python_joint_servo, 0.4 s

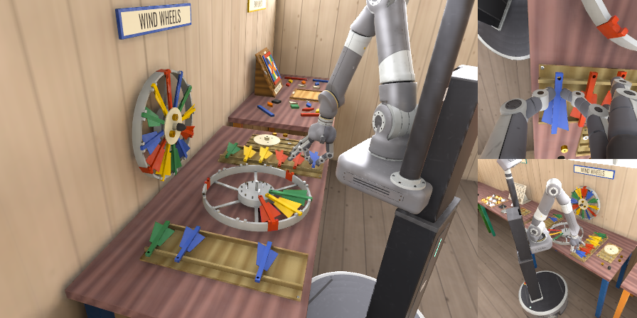R joints 36 21 17 144 -10 13 -47, 382 -91 861, 9 5 -99, 86 49 10, 7, tips 0 -15 175, 30 105 172, 0 15 177, -30 103 173. Torso joints 770. Base. Camera -291 1059 1520, 63 -63 -46, -70 -71 2
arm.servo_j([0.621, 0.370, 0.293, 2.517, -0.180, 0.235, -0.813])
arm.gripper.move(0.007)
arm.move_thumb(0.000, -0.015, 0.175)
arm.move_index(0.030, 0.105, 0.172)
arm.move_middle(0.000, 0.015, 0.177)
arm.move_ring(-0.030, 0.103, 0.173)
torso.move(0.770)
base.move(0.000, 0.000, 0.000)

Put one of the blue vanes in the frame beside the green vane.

arm.servo_j([0.441, 0.180, 0.294, 2.521, -0.136, 0.421, -0.549])
arm.gripper.move(0.000)
arm.move_thumb(0.000, 0.005, 0.165)
arm.move_index(0.030, 0.103, 0.172)
arm.move_middle(0.000, -0.018, 0.160)
arm.move_ring(-0.030, 0.099, 0.175)
